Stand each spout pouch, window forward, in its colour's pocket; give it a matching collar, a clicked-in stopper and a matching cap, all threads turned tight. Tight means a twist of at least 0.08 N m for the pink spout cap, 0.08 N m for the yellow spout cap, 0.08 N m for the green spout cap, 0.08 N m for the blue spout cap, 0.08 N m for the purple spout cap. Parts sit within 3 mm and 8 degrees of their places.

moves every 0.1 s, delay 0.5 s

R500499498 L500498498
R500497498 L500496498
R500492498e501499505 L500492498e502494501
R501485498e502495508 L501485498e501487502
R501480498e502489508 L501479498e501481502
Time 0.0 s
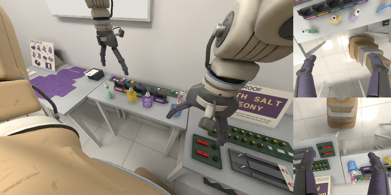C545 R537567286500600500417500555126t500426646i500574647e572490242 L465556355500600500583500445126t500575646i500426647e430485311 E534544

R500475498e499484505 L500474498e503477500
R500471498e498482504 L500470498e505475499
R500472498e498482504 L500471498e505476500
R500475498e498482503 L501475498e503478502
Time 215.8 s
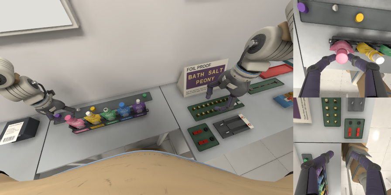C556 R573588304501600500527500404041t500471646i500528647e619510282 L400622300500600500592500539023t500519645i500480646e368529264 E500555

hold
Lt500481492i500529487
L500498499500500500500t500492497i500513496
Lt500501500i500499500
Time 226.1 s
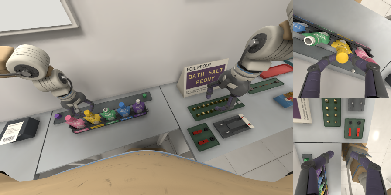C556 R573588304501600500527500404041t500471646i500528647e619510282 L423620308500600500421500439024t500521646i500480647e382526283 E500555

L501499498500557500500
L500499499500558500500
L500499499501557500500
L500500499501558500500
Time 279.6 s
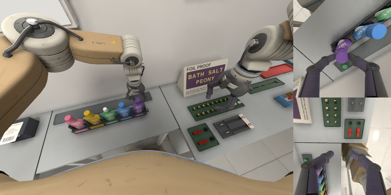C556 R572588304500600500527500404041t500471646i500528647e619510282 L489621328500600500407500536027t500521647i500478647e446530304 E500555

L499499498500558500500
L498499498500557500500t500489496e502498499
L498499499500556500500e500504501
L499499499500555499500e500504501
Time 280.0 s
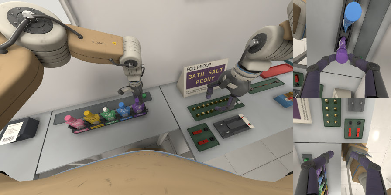C556 R572588304500600500527500404041t500471646i500528647e619510282 L489621328500600500464500593025t500521646i500479646e448524302 E500555

L499499499500556500500e501502500
L498499499500556500500e502502500
L498499499500556500500e501501500
L499499499500557500500e501501500
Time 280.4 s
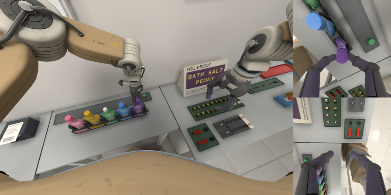C556 R572588304500600500527500404041t500471646i500528647e619510282 L489621328500600500534500594024t500520646i500479646e449522302 E500555

L499499498500557500500e502502500
L499499498500557500500e501502500
L499499498500558500500e501502500
L499499499500556499500
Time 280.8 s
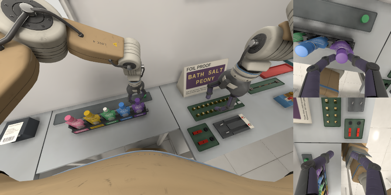C556 R572588304501600500527500404041t500471646i500528647e619510282 L489622328500600500590500543024t500520646i500479646e449523302 E500555

L499499499500549499500
L499498499500541500500
L499498499500524500500
L499499499500509500500
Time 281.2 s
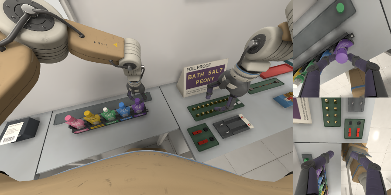C556 R572588304501600500527500404041t500471646i500528647e619510282 L489622328500600499589500455024t500520646i500479646e449523302 E500555

hold
hold
Lt500492498i500512496
L498498498500496500500t500497499i500504499
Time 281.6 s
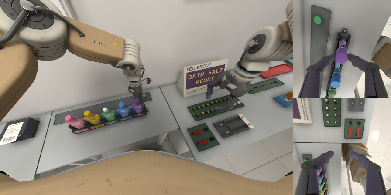C556 R572588304501600500527500404041t500471646i500528647e619510282 L489622328499600500544500410024t500520646i500479646e451520301 E500555

L499498498500485500500t500501500i500499500
L499499499500472500500t500503500i500497500
L499499499501459500500t500505500i500495500
L499499499501450500500t500507500i500494500
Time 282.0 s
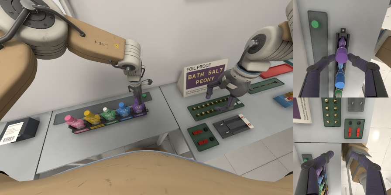C556 R572588304500600500527500404041t500471646i500528647e619510282 L489622328500600499541500409024t500520646i500479646e451520301 E500555

L499499498500446500500t500505500i500496500
L499499499500444500500
L499499499500444500500
L499499498500444500500
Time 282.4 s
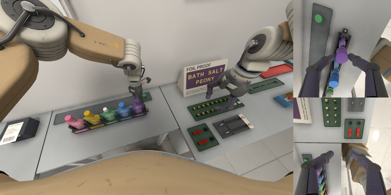C556 R572588304500600500527500404041t500471646i500528647e619510282 L489622328500600499564500423029t500522646i500477647e450521301 E500555

L498498499500444500500
L498498499500445500500
L499499498500444500500e501507500
L500499498500443501500e503501500
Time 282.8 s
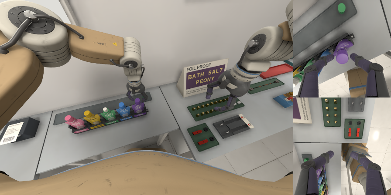C556 R572588304500600500527500404041t500471646i500528647e619510282 L489622328500600499599500488039t500528646i500472647e448526303 E500555

L500499498500444501500e505498499
L499499499500445500500
L499498499500444500500e500501501
L498499499500443500500e501500500
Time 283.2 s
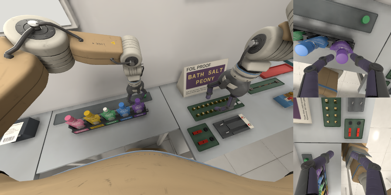C556 R572588304500600500527500404041t500471646i500528647e619510282 L489622328500600499572500569039t500528646i500472647e445531304 E500555

L499499498500444500500e503499499
L499499498500444500500e501500500
L499498499500444500500
L498499499500444500500e501500500
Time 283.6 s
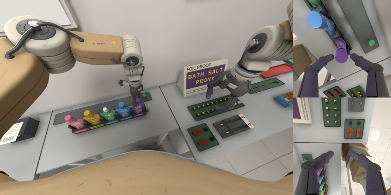C556 R572588304500600500527500404041t500471646i500528647e619510282 L489622328500600500511500599039t500528646i500472647e445531304 E500555

L498499498500451500500
L499498498500459500500e501498500
L499499498500476500500
L499499499500490500500
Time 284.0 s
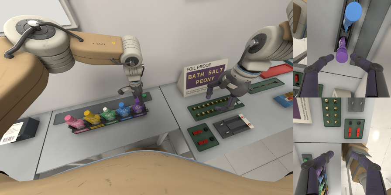C556 R572588304500600500527500404041t500471646i500528647e619510282 L489622328500600500437500578039t500528646i500472647e445531304 E500555

hold
hold
L498499498500501500500t500495500i500505500
L498499497
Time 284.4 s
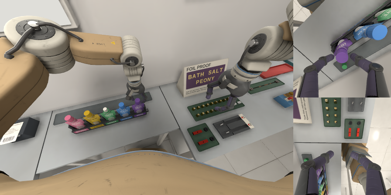C556 R572588304500600500527500404041t500471646i500528647e619510282 L489622328500600500403500525039t500528646i500472647e445531304 E500555

L498498497500502500500t500495500i500505500
L499498498500504500500t500495500i500505500
L499499499500513500500t500495500i500505500
L499499499500524499500t500495500i500505500
L499499499500538499500t500495499i500507498
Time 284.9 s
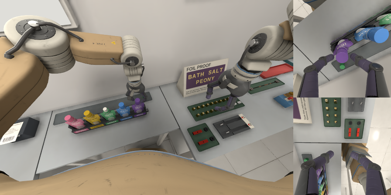C556 R572588304500600500527500404041t500471646i500528647e619510282 L489622328500600500402500521038t500527646i500473647e445531304 E500555

L499499498500548500500t500487495i500520492
L499499498501553500500t500479490i500532484e507488497
L499499498500554500500t500477489i500534483
L499499499500555500500t500476489i500535483
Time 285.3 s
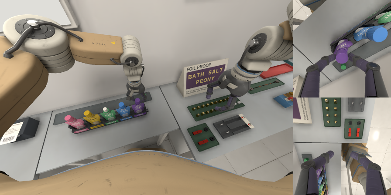C556 R572588304500600500527500404041t500471646i500528647e619510282 L489622328500600500404500529027t500522646i500478647e446531304 E500555

L499498499500554500500
L499498499500555499500t500477490
L499499498500555499500e503498499
L499499498500555500500e499504501
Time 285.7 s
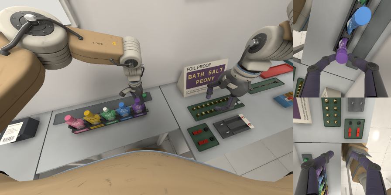C556 R572588304500600500527500404041t500471646i500528647e619510282 L489622328500600500447500585023t500519646i500480646e447526303 E500555

L499499498500553500500
L498498499500547500500e501502500
L499498499500542500500
L499499499500534500500e499504501
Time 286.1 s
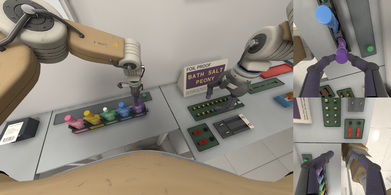C556 R572588304500600500527500404041t500471646i500528647e619510282 L489622328500600499510501599022t500519646i500480646e449523302 E500555

L499498499501529499500
L498499499500527499500
L498498499500526500500e503499499
L499498498500526500500
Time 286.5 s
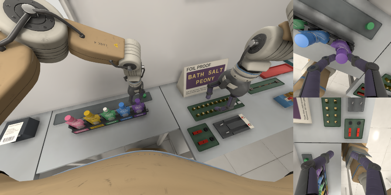C556 R572588304501600500527500404041t500471646i500528647e619510282 L489622328500600499575501566022t500519646i500480646e449523302 E500555

L499499498500526500500e502502500
L499499498500526500500e500504501
L499499499500525500500
L499499499501520500500
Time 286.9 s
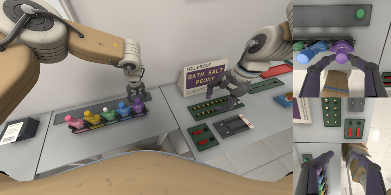C556 R572588304501600500527500404041t500471646i500528647e619510282 L489622328500600499597500523022t500519646i500480646e449523302 E500555

L499499499500499500500
hold
hold
hold
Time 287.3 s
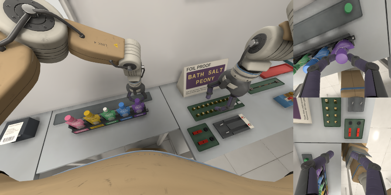C556 R572588304500600500527500404041t500471646i500528647e619510282 L489622328499600499600500492022t500519646i500480646e449523302 E500555

hold
Lt500479491i500532485
L499498498500499500500t500490497i500515495
Lt500501500i500499500
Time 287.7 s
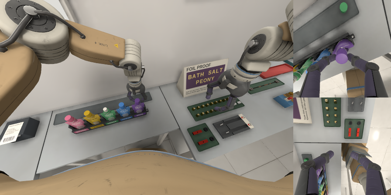C556 R572588304500600500527500404041t500471646i500528647e619510282 L489622328499600499599501484022t500519646i500480646e449523302 E500555

L498497498500501500500t500503500i500498500
L496489494t500504500i500496500
L492479488t500507500i500493500
L479472482500499499500t500508500i500493500
L464470477500498500500t500505500i500496500
L452470476500498500500
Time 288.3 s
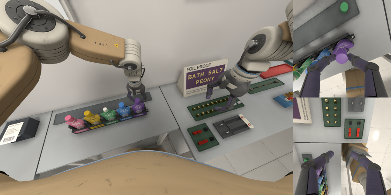C556 R572588304500600500527500404041t500471646i500528647e619510282 L489622328499600499599501485024t500520646i500479647e449523302 E500555

L447469476
L445470478499499500500t500499500
L445471479499498500500
L444472481
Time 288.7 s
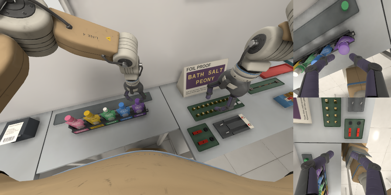C556 R572588304500600500527500404041t500471646i500528647e618510282 L483614323500600500599500485040t500528646i500472647e438514301 E500555

L444472481499498500500e449482468
L449476483
L455478485499499501500
L465483489500499501500
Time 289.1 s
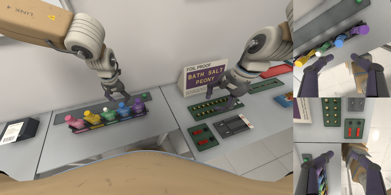C556 R572588304500600500527500404041t500471646i500528647e619510282 L466603315500600501599500486041t500529646i500471647e421506297 E500555

L474487492
L486493495
hold
hold
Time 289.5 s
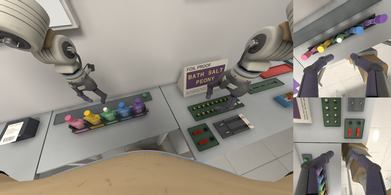C556 R573588304500600500527500404041t500471646i500528647e619510282 L442592307501600501599499489040t500528646i500471647e396499281 E500555

hold
L500499498
hold
B500502503
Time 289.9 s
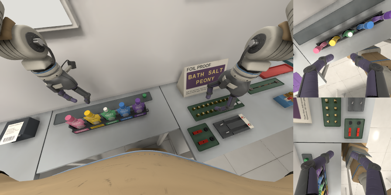C556 R573588305501600500527500404041t500471646i500528647e619510283 L433588305501600501599499490040t500528646i500471647e390499276 E500555

B500509512
B499519526
B499529540
B498538552
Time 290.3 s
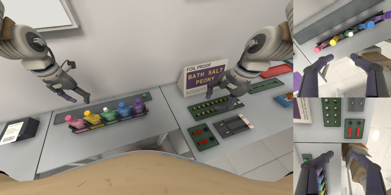C556 R573588304501600500527500404041t500471646i500528647e619510282 L433588305500600500599500490040t500528646i500471647e390498276 E500555

B497546562
B496552572
L500498498500500500500 B496555577
B495558581
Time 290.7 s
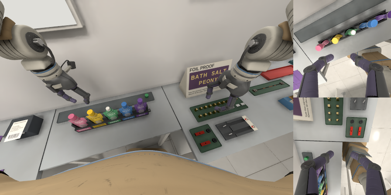C556 R572588304500600500527500404041t500471646i500528647e614510285 L432587304500600500599500490040t500528646i500471647e385499274 E500555

B495557578
B495557578
B496552572
B497545562
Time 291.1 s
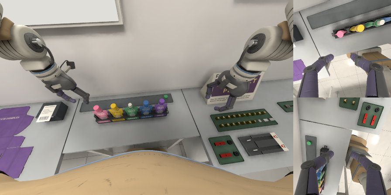C556 R572588304500600500527500404041t500471646i500528647e614510285 L433588304500600500599500490040t500528646i500471647e385498272 E500555

B498538552
B498528540
B499519527
B500509512
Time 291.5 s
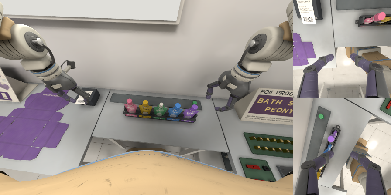C556 R573588304501600500527500404041t500471646i500528647e616510285 L433588304500600500599500490040t500528646i500471647e387498273 E500555

hold
hold
hold
hold
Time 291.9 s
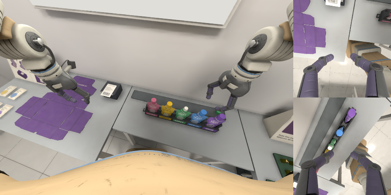C556 R573588304501600500527500404041t500471646i500528647e621510282 L434588304500600500599500490040t500528646i500471647e392498276 E500555

hold
hold
hold
hold
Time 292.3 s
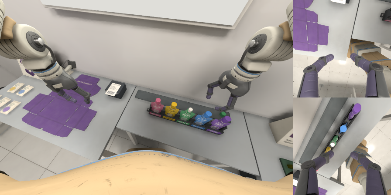C556 R573588304501600500527500404041t500471646i500528647e619510282 L433587305500600500599500490040t500528646i500471647e390498276 E500555

R508504506e501499498
R517511513e504498495
R528522517500499500500e508500493
R537531517e512507493
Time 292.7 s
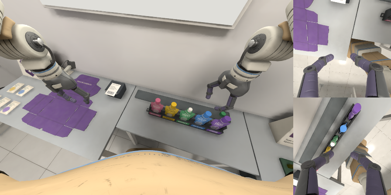C556 R573588304501600500527500404041t500471646i500528647e619510282 L433588305500600500599500490040t500528646i500471647e390498276 E500555

R545538516501499500500e517518492
R547541514e519527493
R549544512501499500500e518533494
R550545511501499500500e514530495
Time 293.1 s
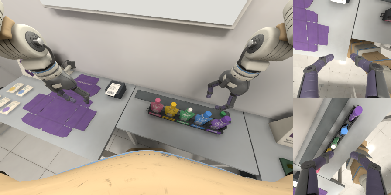C556 R577591308500600499527499404041t500471646i500528647e621509281 L433587305500600500599500490040t500528646i500471647e390498276 E500555

R548544510501498500500e512531495
R548543510e510534496
R548545509e505535500
R548545509501499499500e502532503
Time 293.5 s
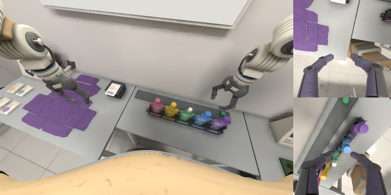C556 R592605314500600499528499404041t500471646i500528647e626515278 L433588305500600500599500490040t500528646i500471647e390498276 E500555

R544542508 Le501500502
R539536506e493526507
R530527505502499500500e494524506
R522522502
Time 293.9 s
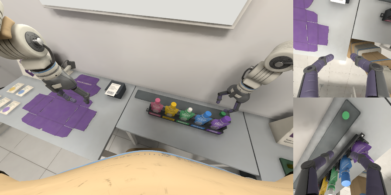C556 R614626320499600499530499405041t500471646i500528647e632532276 L433587305500600500599500490040t500528646i500471647e390498276 E500555

R510510501
R503502500501500499500
hold
hold
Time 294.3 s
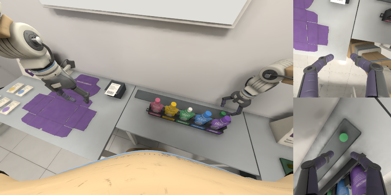C556 R630641323500600499531499405041t500471646i500528647e630539278 L433587305500600501599500490040t500528646i500471647e390498276 E500555

hold
hold
R498504498
R497509498
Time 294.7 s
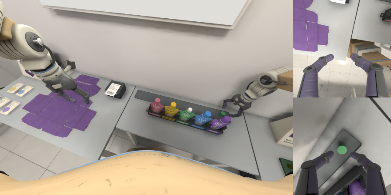C556 R636647324499600500532500405041t500471646i500528647e629545279 L433587304500600500599500490040t500528646i500471647e390498276 E500555

R497514498
R497514499
R498513499
R499509499
R499505499
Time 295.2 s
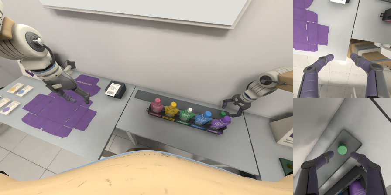C556 R636648324500600500532500405041t500471646i500528647e629545279 L433587305500600500599500490040t500528646i500471647e390498276 E500555

R499502499
hold
hold
hold
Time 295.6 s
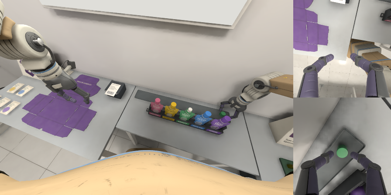C556 R636654324500600500531500405041t500471646i500528647e626550281 L433588305500600500599500490040t500528646i500471647e390498276 E500555

hold
hold
hold
R499497498
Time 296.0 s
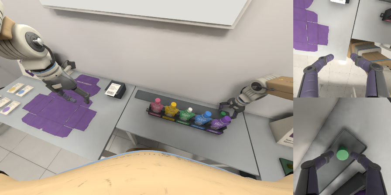C556 R636656324500600500532500405041t500471646i500528647e626551281 L433587305500600500599500490040t500528646i500471647e390498276 E500555

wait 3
Rt500506500i500495500
hold
Rt500506500
Rt500506500i500495500
Rt500506500i500495500
Rt500506500i500495500
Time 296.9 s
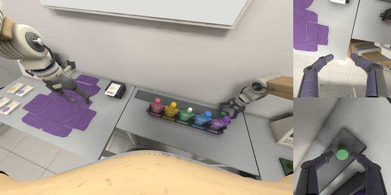C556 R636656324500600500531500405039t500472646i500528646e626550281 L433588305500600500599500490040t500528646i500471647e390498276 E500555

Rt500503499i500496499
Rt500505497i500491497
R498494499500499500500
R496486499500496500500t500507498i500489497
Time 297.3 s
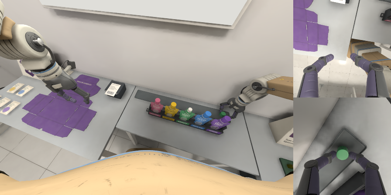C556 R636656324500600500532500405027t500479647i500523647e626550281 L433588305500600500599500490040t500528646i500471647e390498276 E500555

R488478499500487500500
R476473497500475500500
R465471497500465500500
R457469496500459500500
